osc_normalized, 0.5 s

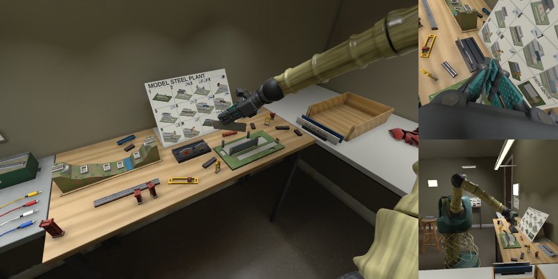R 746 -352 154, 43 64 -64, 83 -56 0, 2. Base. Head -22 38. Camera 130 -34 575, 73 -30 -61, -38 -93 0

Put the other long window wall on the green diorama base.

[-0.034, -0.122, -0.024, 0.006, -0.009, 0.557, 1.00, 0.000, 0.000, 0.000, 0.000, 0.000]
